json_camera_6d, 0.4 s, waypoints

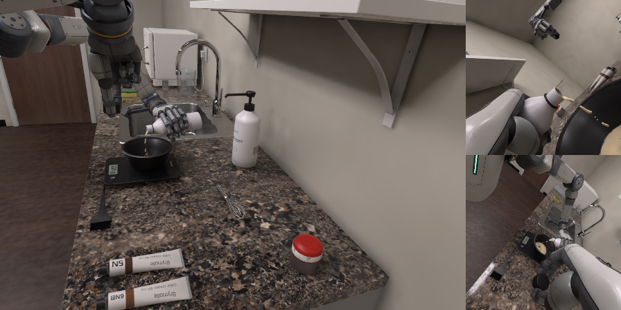R -211 -86 501, -7 90 44, -30 -44 85, 20, tips 15 29 124, 23 65 125, 6 65 125, -10 43 56, -22 42 51. L -182 -54 884, 45 87 -21, -29 36 89, 4, tips 17 -40 118, 22 -57 120, 4 -60 121, -12 -65 122, -27 -72 109. Camera 1378, 7 -90 -44
{"right": {"position": [-0.211, -0.086, 0.501], "rotation": [-0.952, 0.066, -0.297, -0.296, -0.438, 0.849], "gripper": 0.020, "thumb": [0.015, 0.029, 0.124], "index": [0.023, 0.065, 0.125], "middle": [0.006, 0.065, 0.125], "ring": [-0.010, 0.043, 0.056], "little": [-0.022, 0.042, 0.051]}, "left": {"position": [-0.182, -0.054, 0.884], "rotation": [-0.844, 0.340, -0.414, -0.289, 0.363, 0.886], "gripper": 0.004, "thumb": [0.017, -0.040, 0.118], "index": [0.022, -0.057, 0.120], "middle": [0.004, -0.060, 0.121], "ring": [-0.012, -0.065, 0.122], "little": [-0.027, -0.072, 0.109]}}

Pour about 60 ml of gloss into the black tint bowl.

{"right": {"position": [-0.211, -0.086, 0.501], "rotation": [-0.954, 0.063, -0.294, -0.292, -0.438, 0.851], "gripper": 0.005, "thumb": [0.016, 0.043, 0.120], "index": [0.023, 0.057, 0.123], "middle": [0.006, 0.058, 0.123], "ring": [-0.011, 0.043, 0.055], "little": [-0.021, 0.041, 0.051]}, "left": {"position": [-0.183, -0.054, 0.884], "rotation": [-0.844, 0.341, -0.414, -0.288, 0.362, 0.886], "gripper": 0.000, "thumb": [0.023, -0.080, 0.091], "index": [0.019, -0.033, 0.110], "middle": [0.004, -0.060, 0.121], "ring": [-0.012, -0.065, 0.122], "little": [-0.028, -0.067, 0.109]}}
